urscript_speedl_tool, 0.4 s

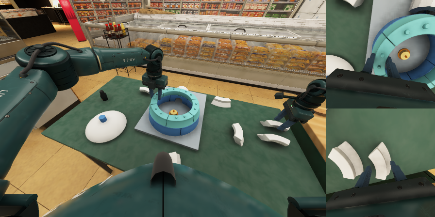R 577 436 324, 0 100 0, 41 0 91, 54. L -38 366 444, 0 100 0, 93 0 -36, 32. Base. Head 0 46. Camera 481, 0 72 70, 100 0 0

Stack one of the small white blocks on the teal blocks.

speedl(in_tool([0.001, 0.001, 0.010, 0.00, 0.00, 0.00]), a=5) # right
rq_move(129) # right
speedl(in_tool([0.001, 0.001, 0.006, 0.00, 0.00, 0.00]), a=5) # left
rq_move(252) # left
set_base([0.000, 0.000, 0.000])
set_head([0.00, 0.00])
